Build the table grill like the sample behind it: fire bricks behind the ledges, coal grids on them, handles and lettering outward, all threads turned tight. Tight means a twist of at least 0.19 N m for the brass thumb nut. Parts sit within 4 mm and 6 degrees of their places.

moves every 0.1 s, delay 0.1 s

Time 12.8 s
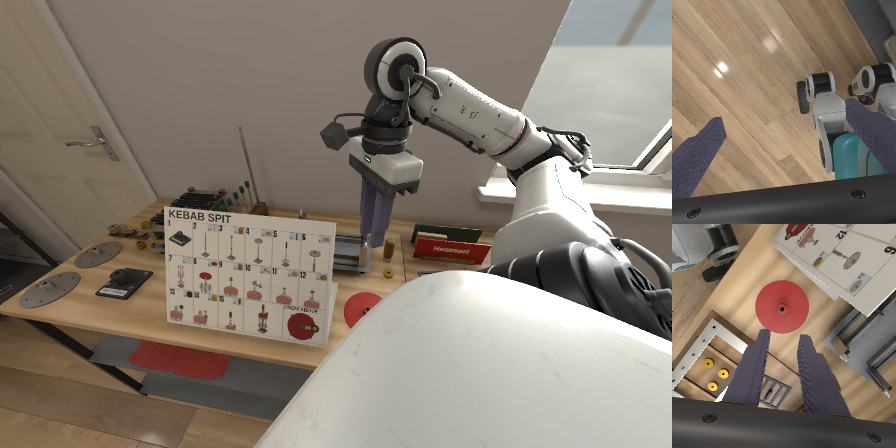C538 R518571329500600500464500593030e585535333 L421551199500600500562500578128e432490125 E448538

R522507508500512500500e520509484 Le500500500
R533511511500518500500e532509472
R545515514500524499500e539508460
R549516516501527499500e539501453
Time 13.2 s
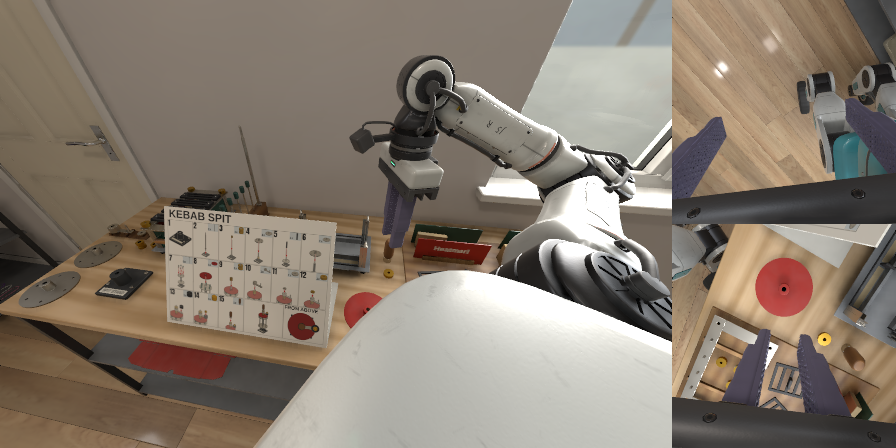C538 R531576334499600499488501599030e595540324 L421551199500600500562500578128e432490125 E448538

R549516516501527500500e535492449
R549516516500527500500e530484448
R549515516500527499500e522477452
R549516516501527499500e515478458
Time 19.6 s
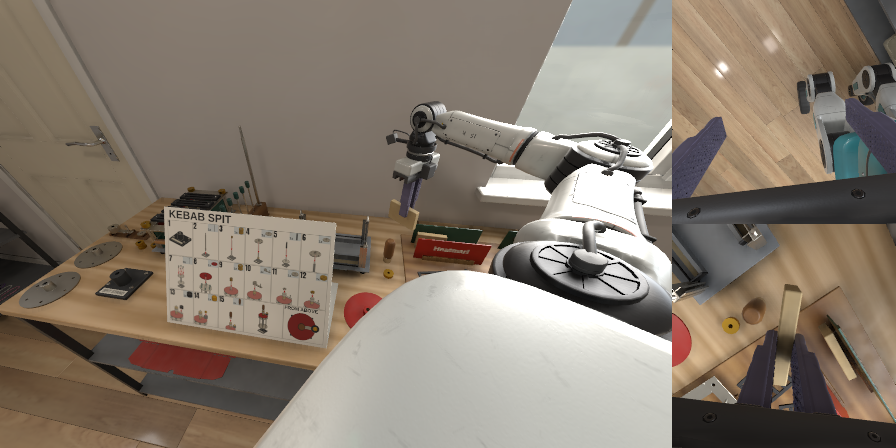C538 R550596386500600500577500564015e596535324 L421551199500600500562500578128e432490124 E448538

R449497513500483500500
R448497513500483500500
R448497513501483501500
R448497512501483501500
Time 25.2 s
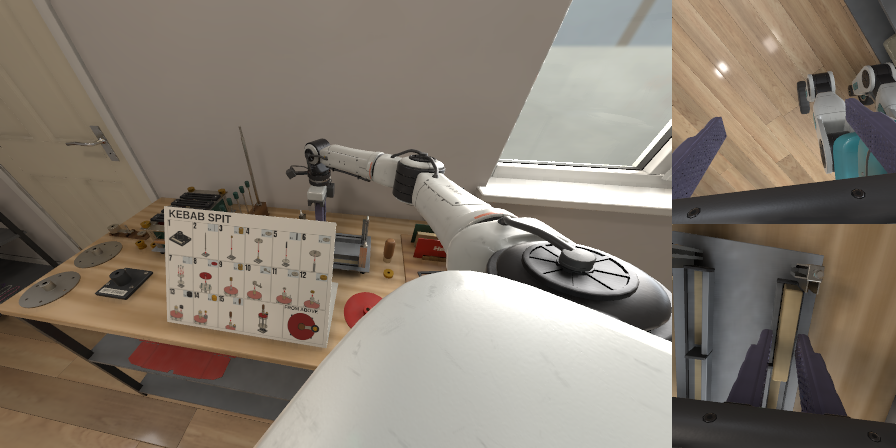C538 R488620402499600501516499599025e540548347 L421551199500600500562500578128e432490125 E448538

R510459497
R521469494499499499505
R536483490
R546494486499499500500
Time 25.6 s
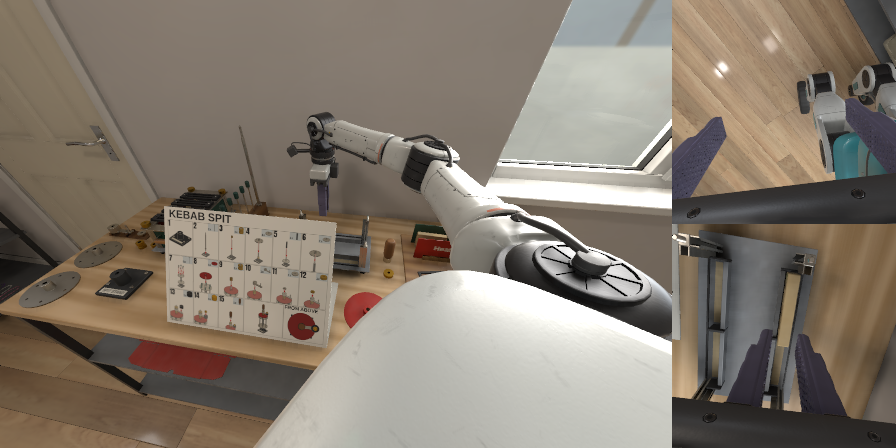C538 R494603400500600500516500599025e551542347 L421551199500600500562500578128e432490125 E448538

R551499485499498500500
R552500485500498500500
R552501484500498500500
R552500484499498500500
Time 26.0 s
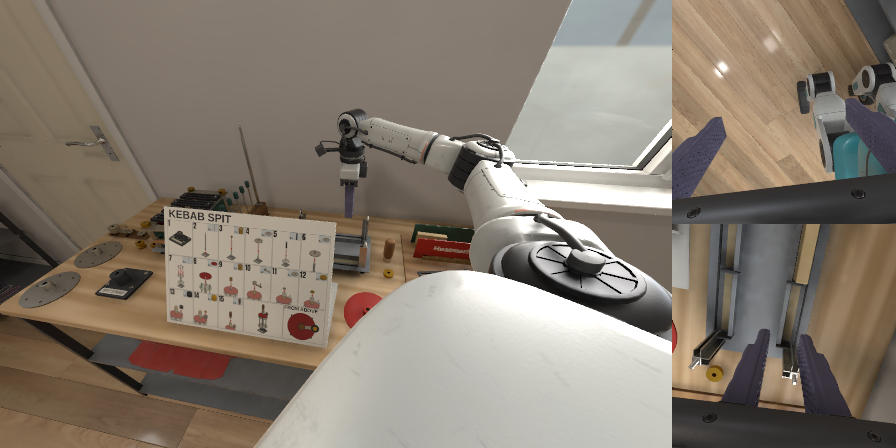C538 R514602394500600501513499599030e568541342 L421551199500600500562500578128e432490125 E448538

R552500485
R552500485499498500500
R551500485
R543500487499499500500
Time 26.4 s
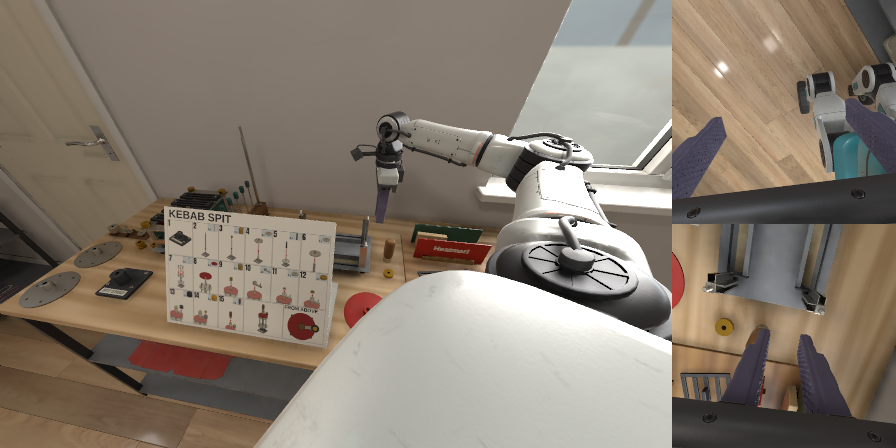C538 R540602386499600501510500599030e592536328 L421551199500600500562500578128e432490125 E448538

R531500490499499500500e519498483
R519501494e511501489
Re504499495
hold
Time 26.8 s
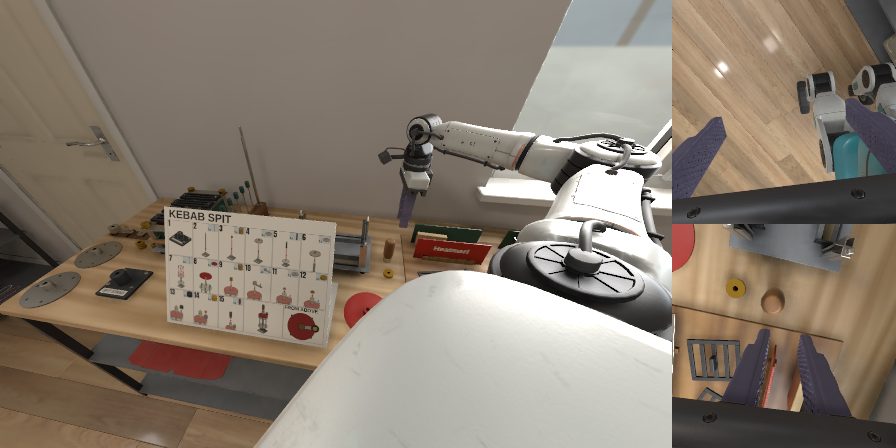C538 R551602382499600500509500600030e597535323 L421551199500600500562500578128e432490125 E448538

R500500500
hold
B500500495
B500500481
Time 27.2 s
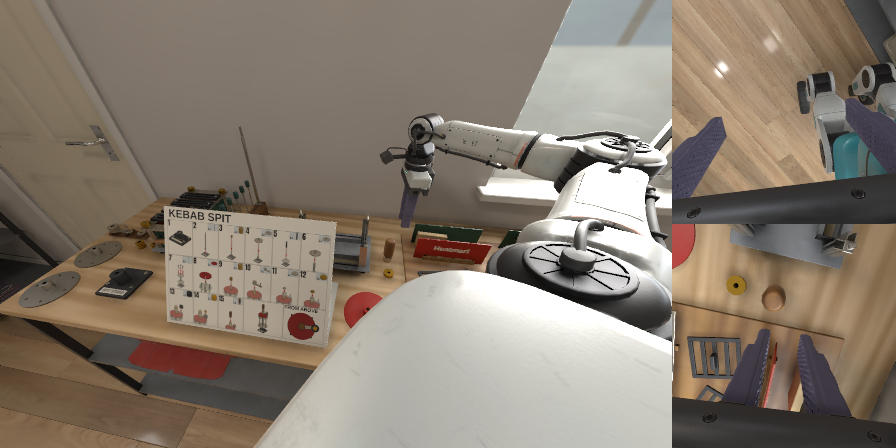C538 R552602382500600500509500600030e597534322 L421550199500600500562500578128e432489125 E448538

R501500500 B500500464
L500500501 B500500454
R501500500 B500500456
B500500469
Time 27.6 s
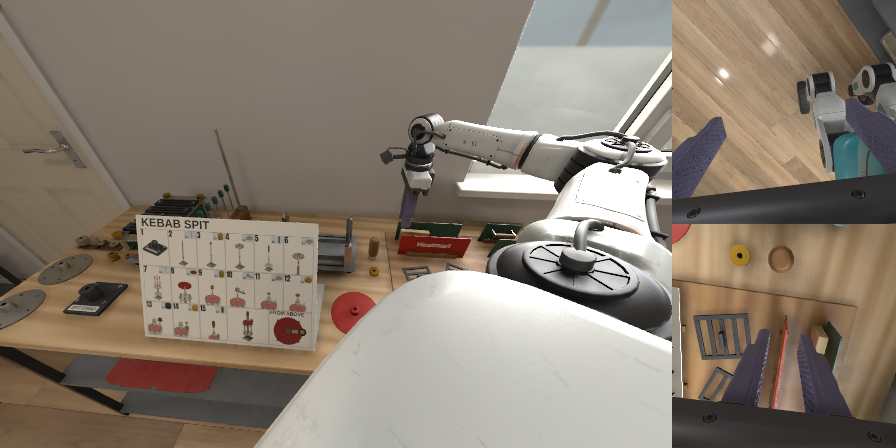C538 R552602382500600500509500600030e597534322 L421550199500600500562500578128e432489125 E448538

hold
R498500500 L500500499
hold
hold
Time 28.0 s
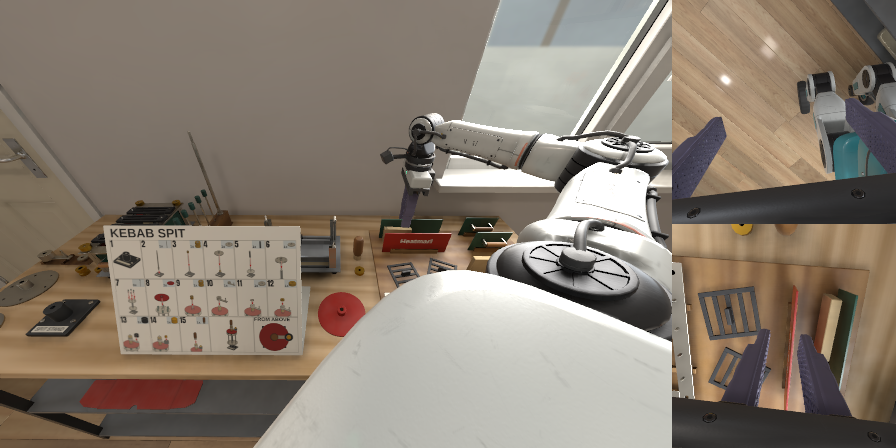C538 R552602382499600500509500600030e597534322 L421550199500600500562500578128e432489125 E448538

hold
R509501497
R519502494500499500500
R532503491
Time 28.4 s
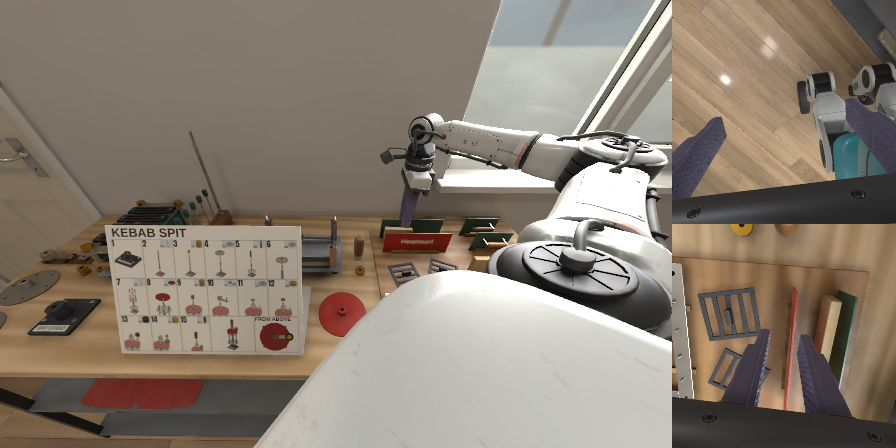C538 R553602382500600500509500600030e598534322 L421550199500600500562500578128e432489125 E448538

R543505488500499500500
R549505486500498500500
R549505485e519496469
R549505485500499500500e516500472
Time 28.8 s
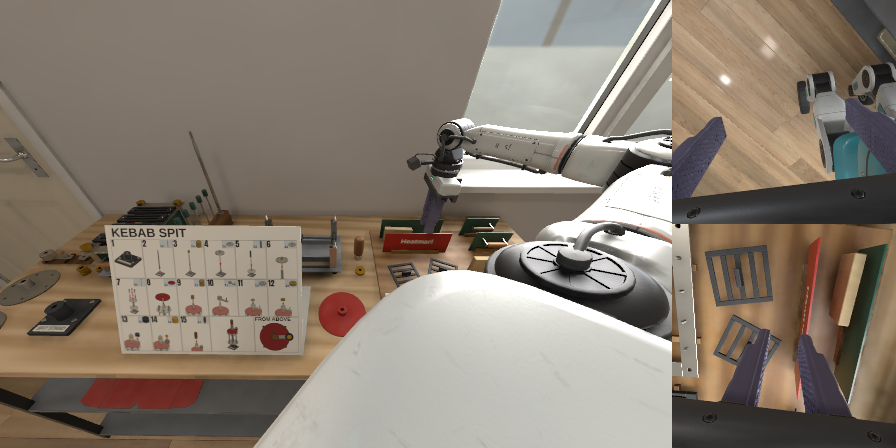C538 R573604376499600500507500600030e608530307 L421550199500600500562500578128e432489125 E448538

R550505486500498499500
R550505486
R550506485500499500500
R549506485500498500500e508501478
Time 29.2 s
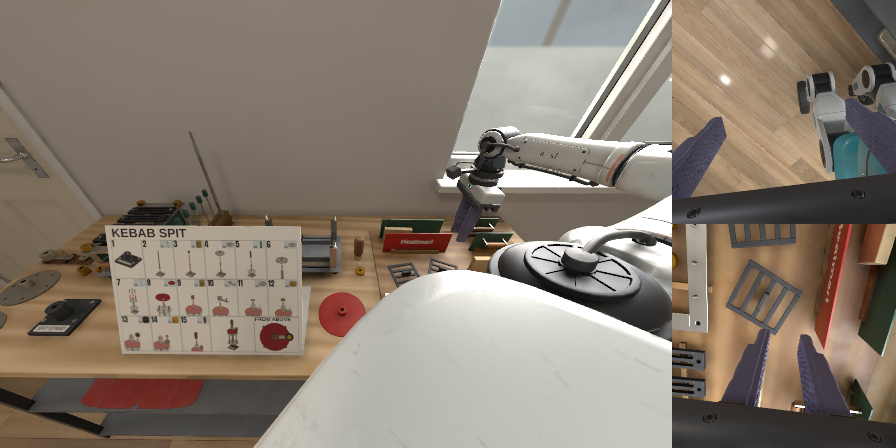C538 R592606370500600500505500600030e612529298 L421551199500600500562500578128e432490125 E448538

R547507487e506503482
R539512489500499499500e504504488
R528518492e503507493
R515519496
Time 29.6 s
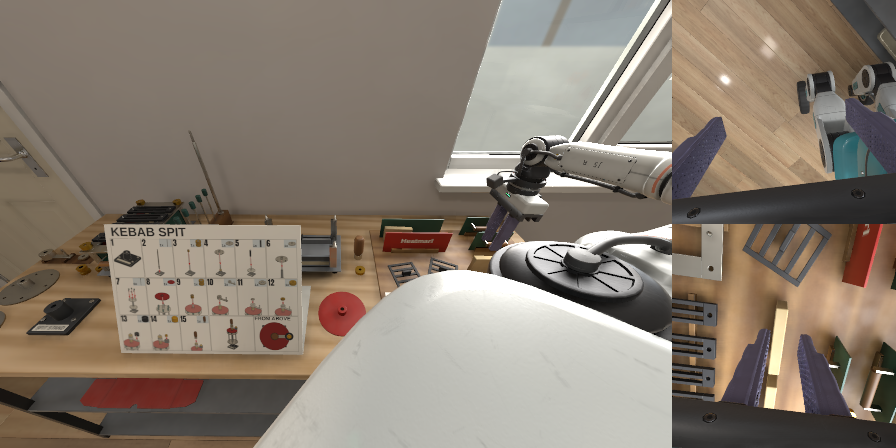C538 R612609364499600500502500600030e615530290 L421550199500600500562500578128e432489125 E448538

R505517499
R500510500
hold
hold
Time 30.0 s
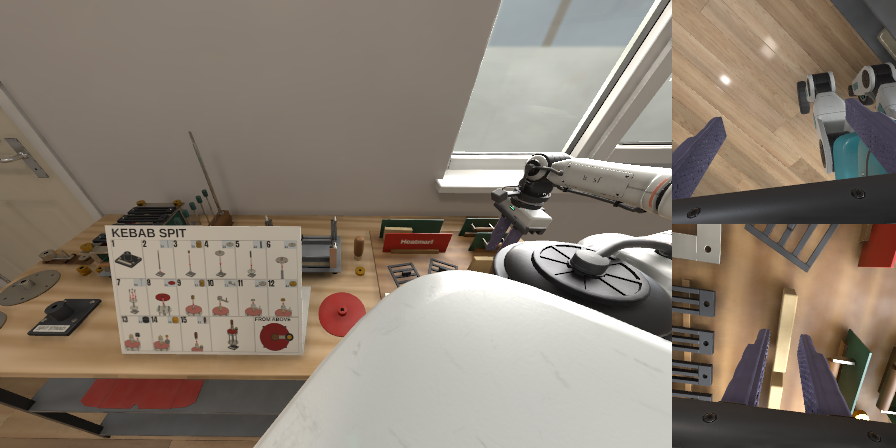C538 R616617363500600500502500600030e615533290 L421551199500600500562500578128e432490125 E448538

hold
R500503501
R499508501
R499514501500499500500
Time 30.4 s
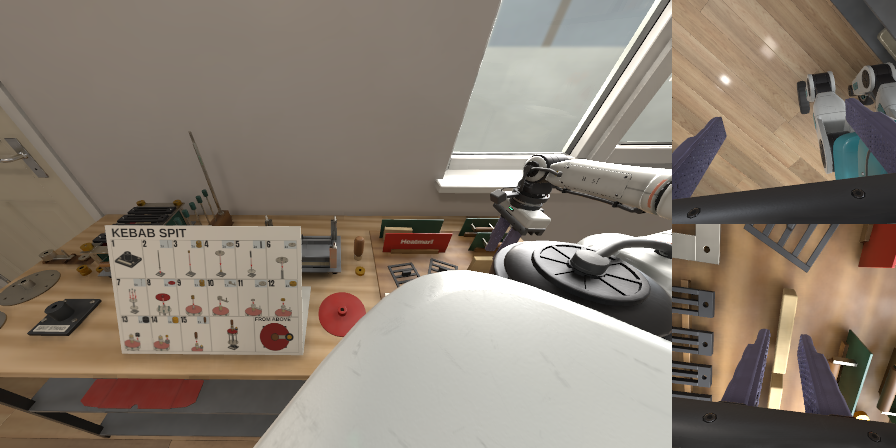C538 R616618363500600500502500600030e615533290 L421551199500600500562500578128e432490125 E448538

R500518500
R500518500
R499515500
R500510500
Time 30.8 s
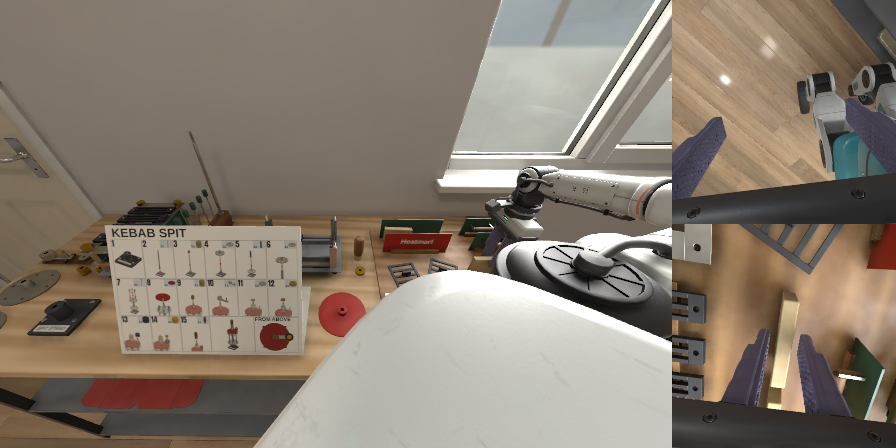C538 R615625363500600500501500600030e615534291 L421551199500600500562500578128e432490125 E448538

R500505500
hold
R500500500
R500500500500500500470
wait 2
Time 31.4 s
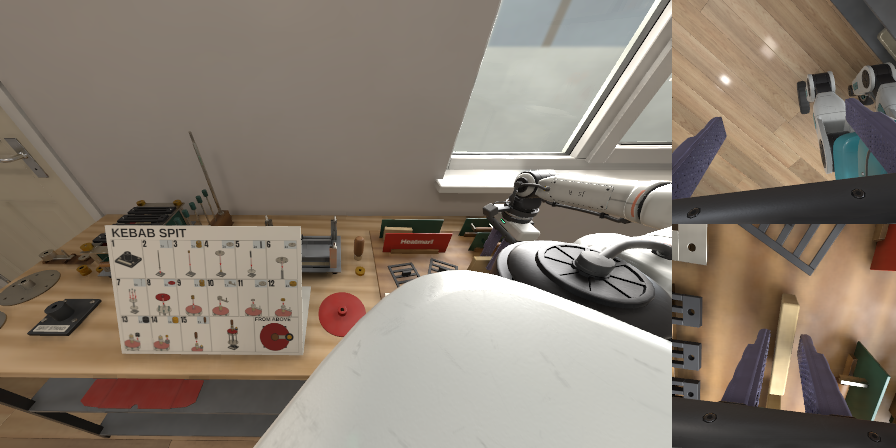C538 R615627363500600500501500600030e614535292 L421551199500600500562500578128e432489125 E448538

hold
hold
hold
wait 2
R501495500
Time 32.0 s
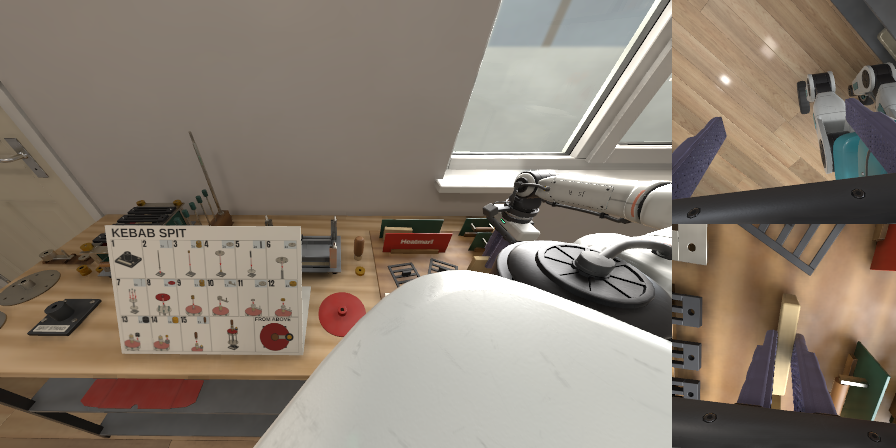C538 R615627363500600500501500600015e614535292 L421551199500600500562500578128e432489125 E448538

R501487500
R500471499e502495493
R499457499
R498451500
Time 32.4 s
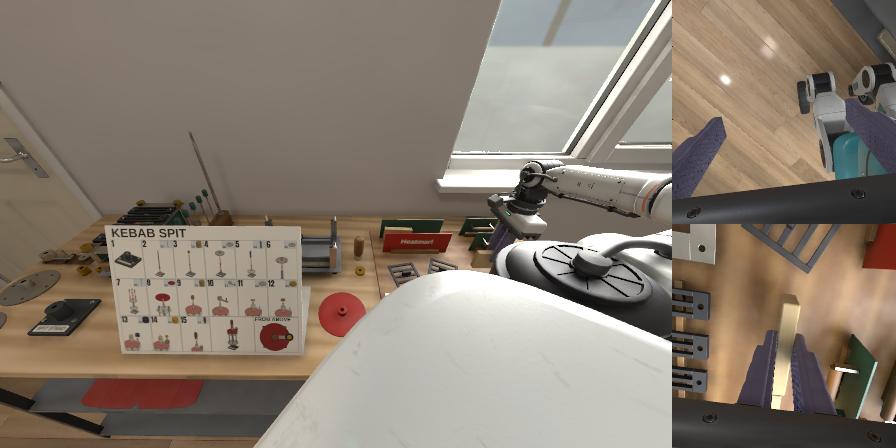C538 R615619363500600500501500600015e615534290 L421551199500600500562500578128e432490125 E448538

R494452500
R479464501
R465478501e498494504
R453489502e498499506
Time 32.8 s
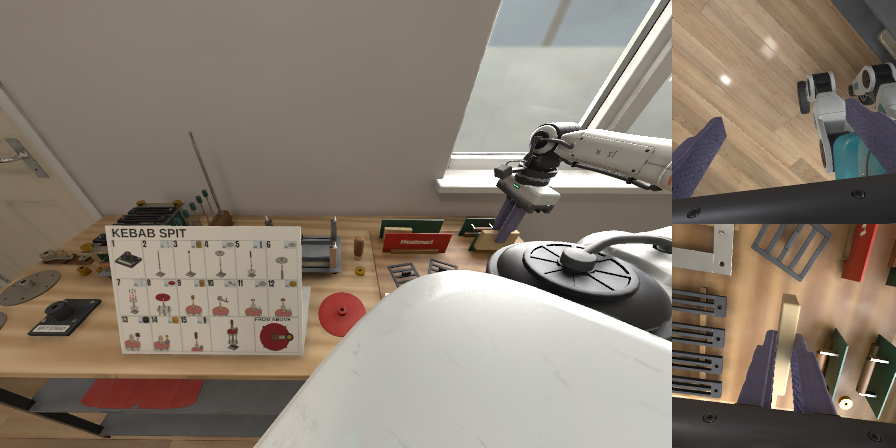C538 R609601363500600500502500600015e615527288 L421551199500600500562500578128e432489125 E448538

R447495502
R445497502
R444497502
R444497502e492503523
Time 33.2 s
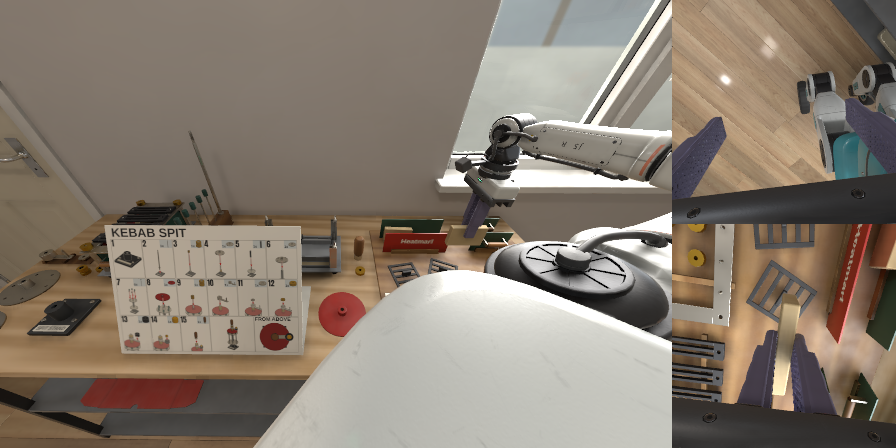C538 R586598364501600500502500600015e613525293 L421550199500600500562500578128e432489125 E448538

R444497502e490506526
R445497503
R445497502
R444496502
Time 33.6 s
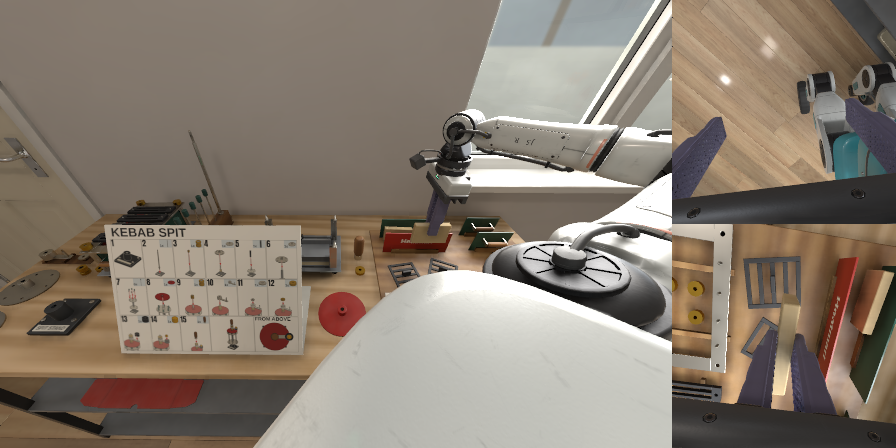C538 R562597366501600500502500600015e609527305 L421550199500600500562500578128e432489125 E448538

R444497502
R445497502
R445497502
R445496502
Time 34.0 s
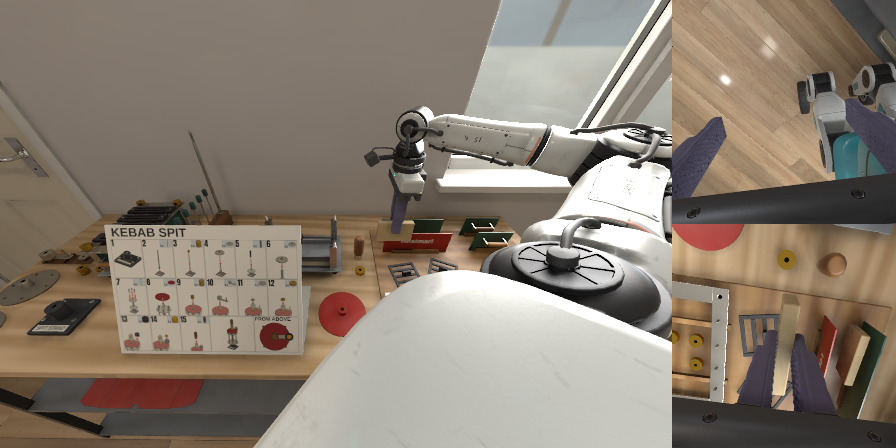C538 R537595367501600500502500600015e599531320 L421550199500600500562500578128e432489125 E448538

R444497502
R445497502
R445497502
R444496502e454512524
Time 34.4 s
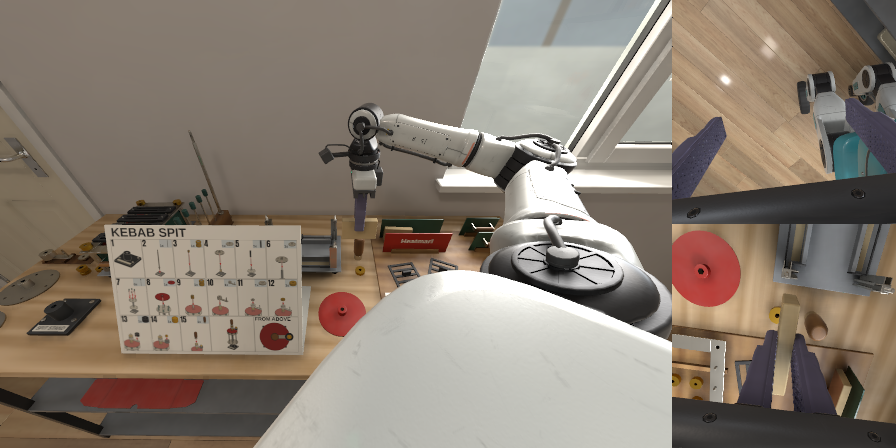C538 R513594368501600500502500600015e582538335 L421550199500600500562500578128e432489125 E448538

R444496502e452507520
R445496502
R445497502500501501500
R445497502
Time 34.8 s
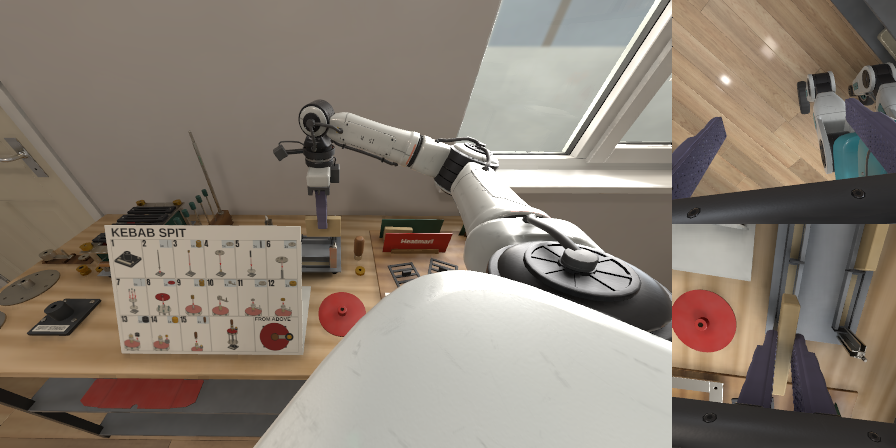C538 R488593369500600500502500600015e560543345 L421550199500600500562500578128e432489125 E448538

R445498502
R447499502
R453502502
R469505502
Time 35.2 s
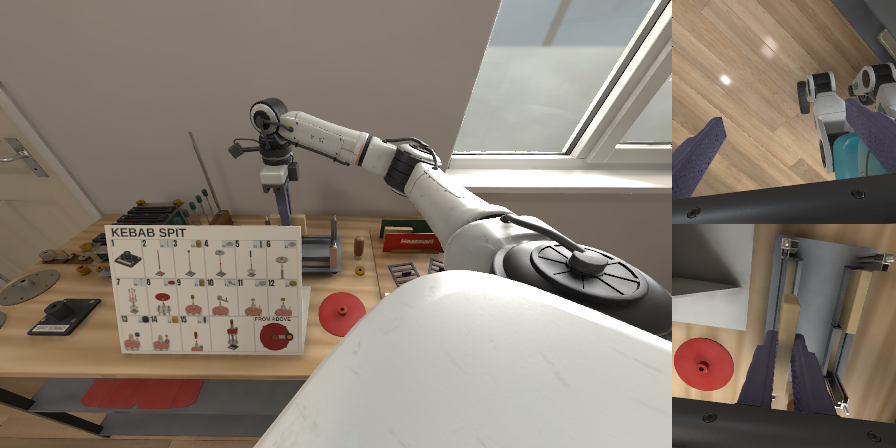C538 R464592370500600499503501600015e536544347 L421550199500600500562500578128e432489125 E448538

R484508501
R494505501
hold
R500500500
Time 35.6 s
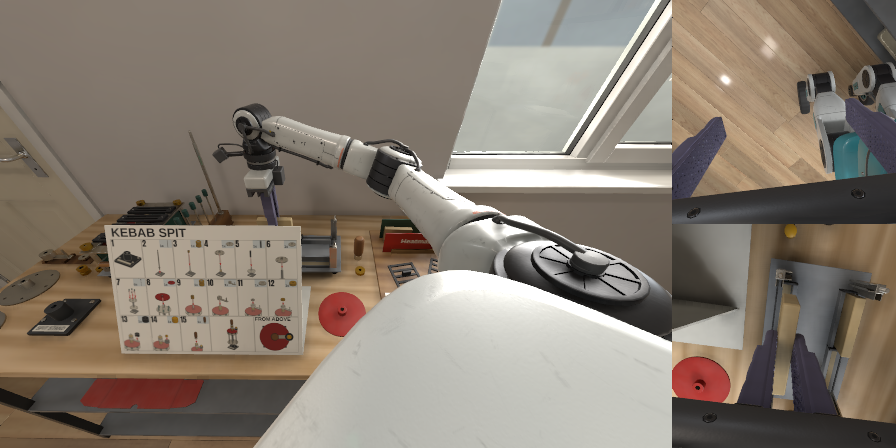C538 R458595370500600500503500600015e527544346 L421550199500600500562500578128e432489125 E448538

hold
hold
R500504499501500500500
R499510499
R499519499501500499500
